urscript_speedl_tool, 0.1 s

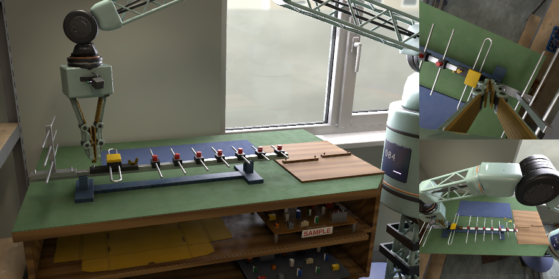R -326 367 1082, 1 100 0, -86 1 -50, 3. Base. Camera 1293, 0 29 96, 100 0 0

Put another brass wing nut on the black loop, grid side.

speedl(in_tool([0.004, 0.002, 0.037, 0.00, 0.00, 0.00]), a=5)
rq_move(255)
set_base([0.000, 0.000, 0.00])
